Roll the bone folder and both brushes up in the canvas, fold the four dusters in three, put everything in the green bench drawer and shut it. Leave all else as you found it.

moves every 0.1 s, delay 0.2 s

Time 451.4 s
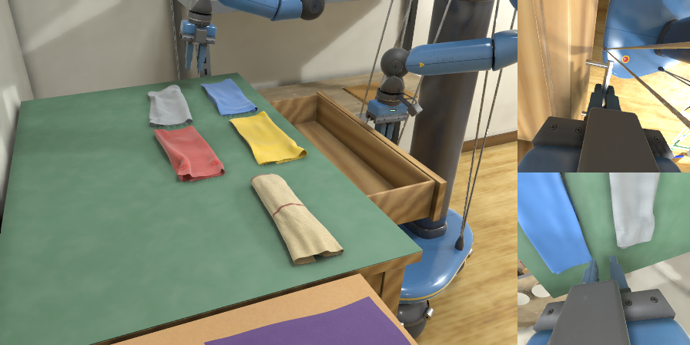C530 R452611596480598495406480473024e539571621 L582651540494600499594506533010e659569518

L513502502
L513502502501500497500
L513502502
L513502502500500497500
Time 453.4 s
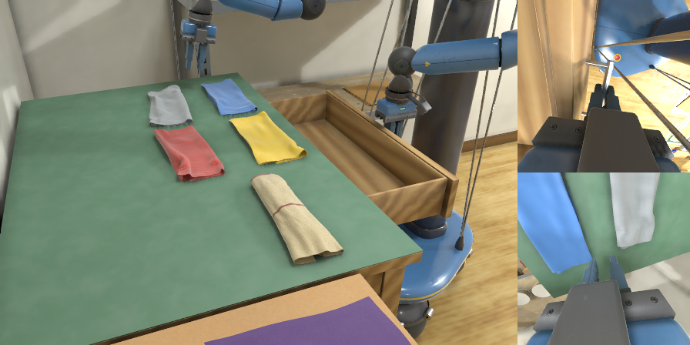C530 R452611596480598495406480473024e539571621 L589651543499600501594501533010e660567513

L500500500500500500512
hold
hold
hold
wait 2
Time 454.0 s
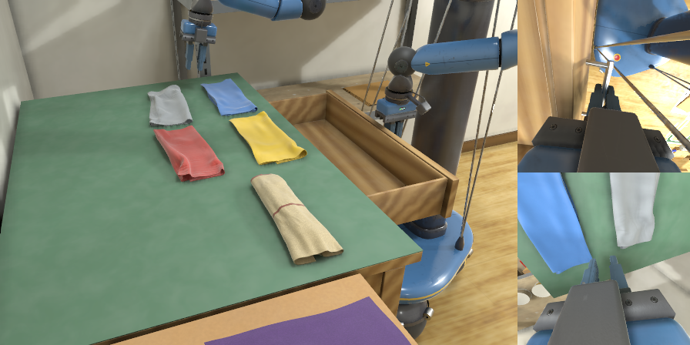C530 R452611596480598495406480473024e539571621 L589651543499600501594501533010e660567513

hold
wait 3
L501495500500500499500
L504479500500501498500
L505465500
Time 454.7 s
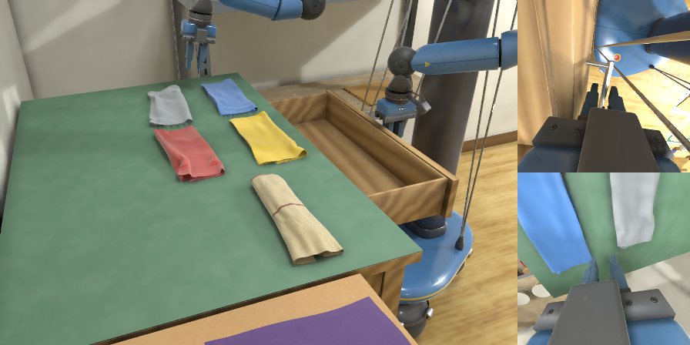C530 R452611596480598495406480473024e539571621 L589651542499600501594500533022e660567513

L500457499499500500500
L493457497498500501503
L489463496498500502500
R501500501500500499503 L484471496498500502504
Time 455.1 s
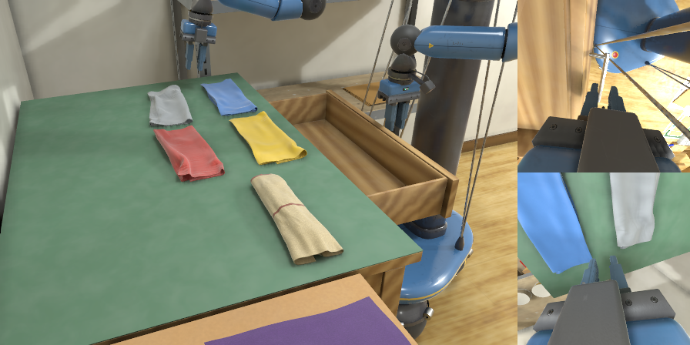C530 R452611596480598495406479473024e539571621 L590638542500600501595500532022e663566512

R504500501500499498500 L477479498499500502500
R507500501501499498504 L470485502499500502504
R509501501501499497500 L464488505499500502500
R511501501501499497500 L458490508499500502500
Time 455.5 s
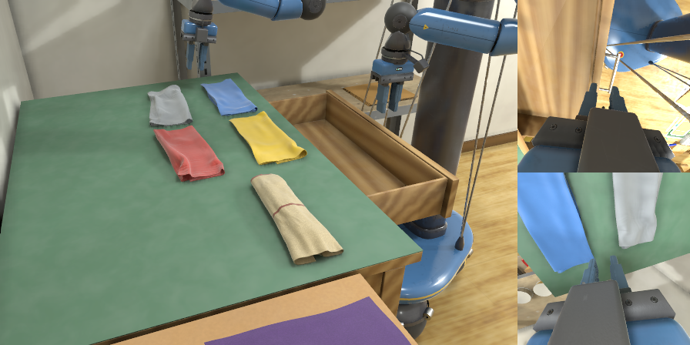C530 R454611596482598495406481472028e539571621 L581624541497600498595504532028e660568516

R513501501501499497500 L454492509499501502500
R514502501500499497503 L451493511499501502503
R514502501500499497500 L451494511499500502500
R513501501501499497500 L451496511499500503500
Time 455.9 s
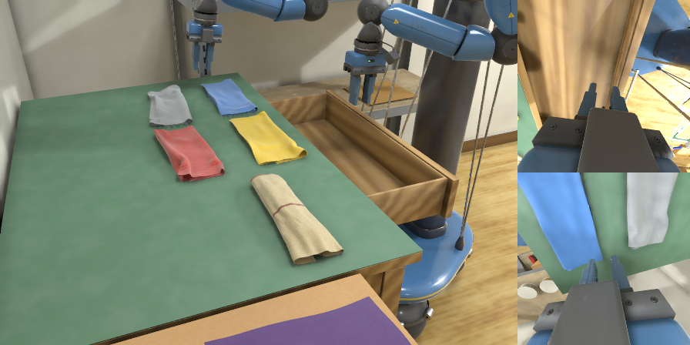C530 R459612597486599496406486470031e541572621 L563620545494600497595507531031e644576522

R511501500501500498500 L454498510
R510502499501500498500 L457499509
R509502499501500497500 L458499509501500500500
R509502499501500497503 L458500509501500499503
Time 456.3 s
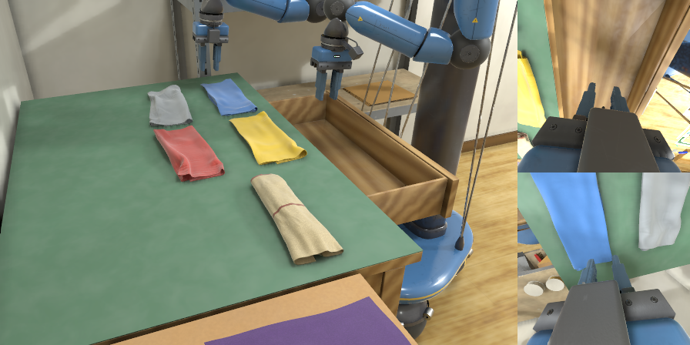C530 R464612597490599497405489469031e544573621 L542618550491600496595509531031e623581529

R508503499501500497500 L458500509
R508503499500500498504 L457500509500500499504
R508502499500500498500 L458500509501501499500
R508503499501500497500 L458499509501501499500
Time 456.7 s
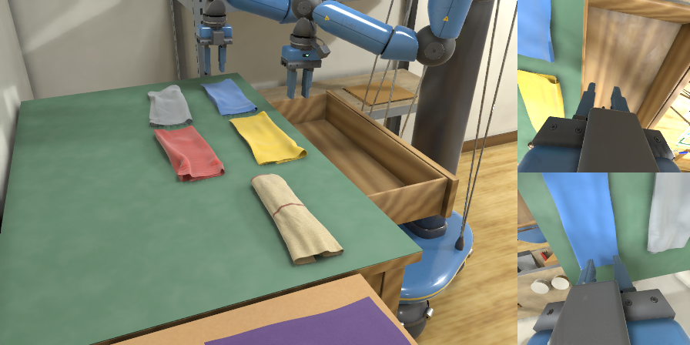C530 R468614596494600498405494469035e545573621 L523618554493600497595508531035e604580534

R507504498 L459500508500500499500
R507505498501500498500 L460500507500500499500
R507506499501500497500 L462500506501500499500
R508508500501500497503 L463503505501500498503
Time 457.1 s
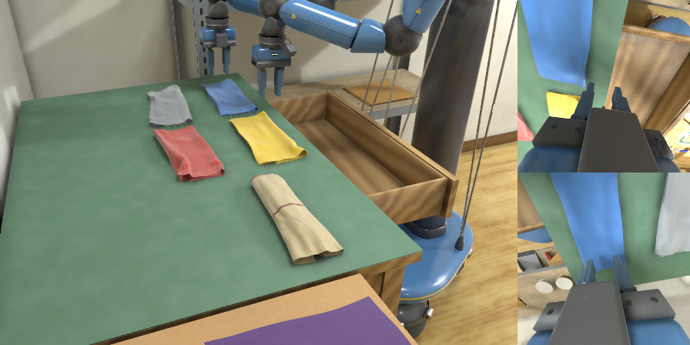C530 R471615595497600499405497469035e546574621 L505619558496600497595505531035e586575539

R507512500 L465513503502500496500
R505514500 L471518502502500496500
R503509500 L485512501501500498500
hold
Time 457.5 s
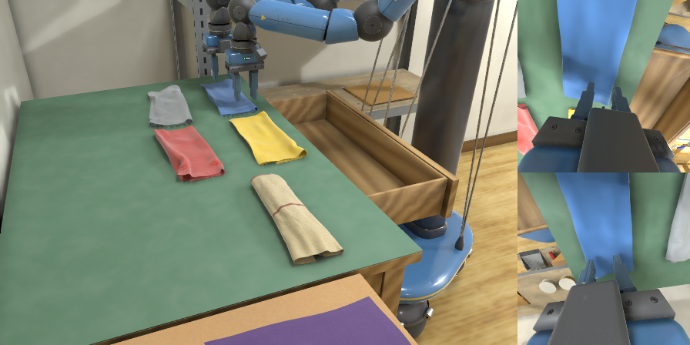C530 R474620595500600500405500469035e548575621 L489622560501600499595499531038e568566542

hold
R501499500 L501499500500500500500
hold
hold
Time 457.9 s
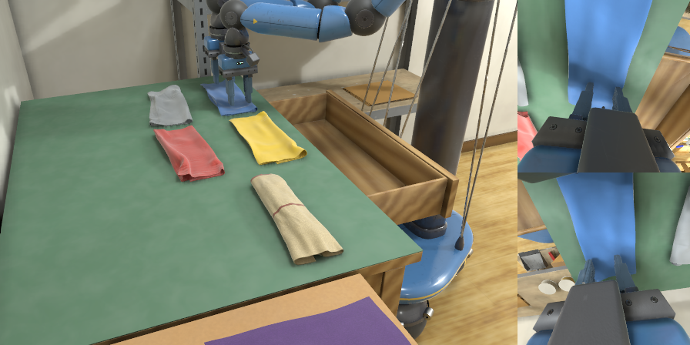C530 R474621595500600500405500469038e549575621 L487624560502600500595498531038e564563543

hold
hold
hold
R501499499
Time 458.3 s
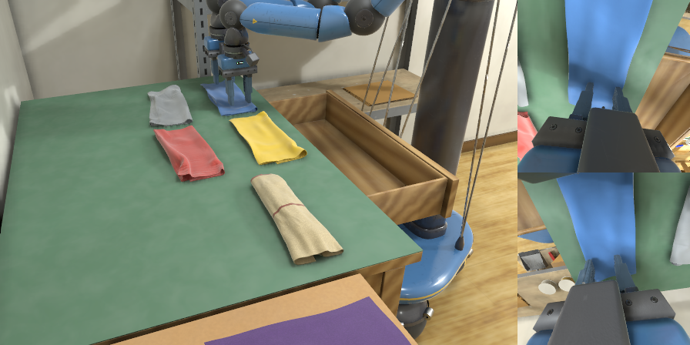C530 R474621595500600500405500469038e549575621 L486624560502600500595498531038e563563543

hold
hold
R500504500 L499501499500500501500
R500508501499500501500 L498502499500500502500
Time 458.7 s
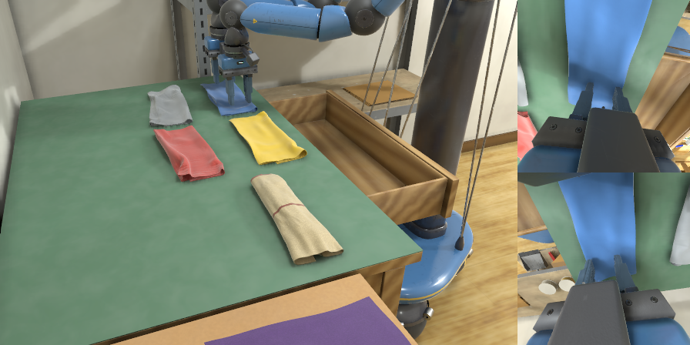C530 R475621595500600500405500469038e549575621 L487624560502600500595498531038e563563543

R500510501 L498503499500500502500
R499509500500500501500 L498503499500500502500
R499505500500500501500
hold
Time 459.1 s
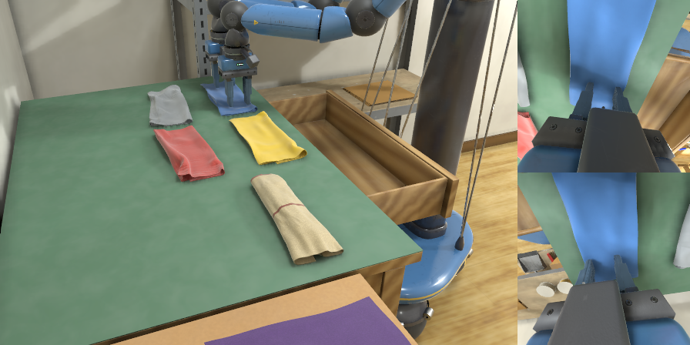C530 R474625595499600499405499469038e550575622 L486625560500600500595500531038e564563543

hold
hold
R501500500
R501501500 L500501500
R500502500 L500502500
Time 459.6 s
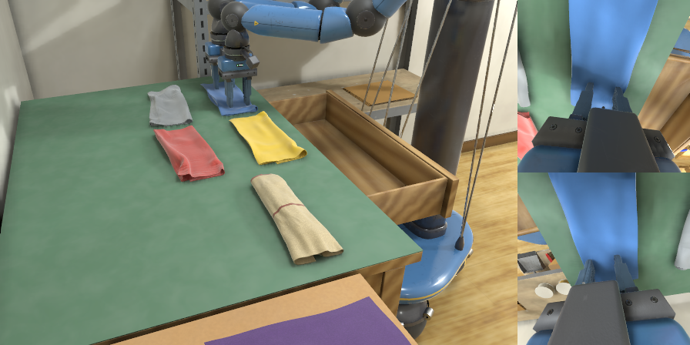C530 R474626595498600499405498469038e550575622 L486626560499600500595501531038e564563543

R500502500500500500497 L500502500
R499501500500500500508 L500502500
R500501500 L500502500
R500502500500500500492 L500502500500499501493
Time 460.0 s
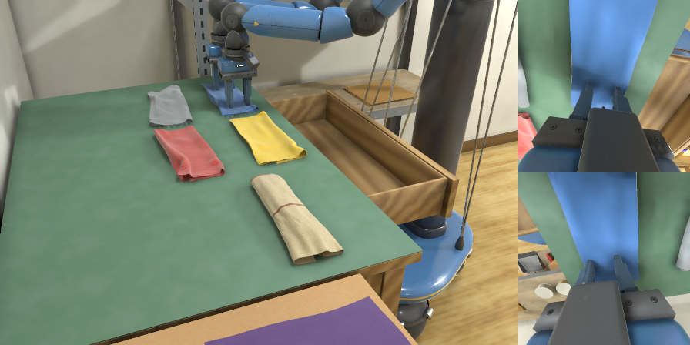C530 R474626595499600499405498469038e550575622 L486626560499600500595501531038e564563543

L500502500
R500503500500499500490 L500502500500500500490
L500503500500500500500
hold
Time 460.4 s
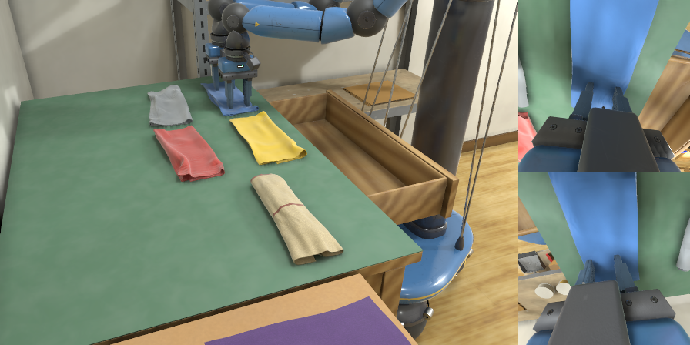C530 R474626595499600500405499469038e550575622 L486626560498600500595502531038e564564543

hold
R499504500500500500495 L499503499500500500495
hold
R499504500500500500495 L499503500500500499496
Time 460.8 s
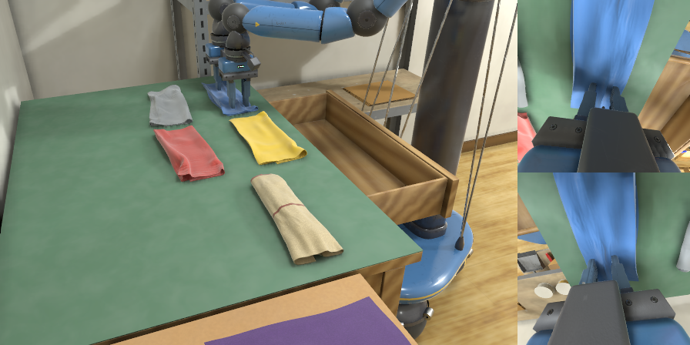C530 R475627595499600500405499468024e550575622 L486626560499600500595501531024e564563543

R499503500500500499500
R499504500501500498496 L499504499500500499495
hold
R499504500500500499494 L499504499500500499495
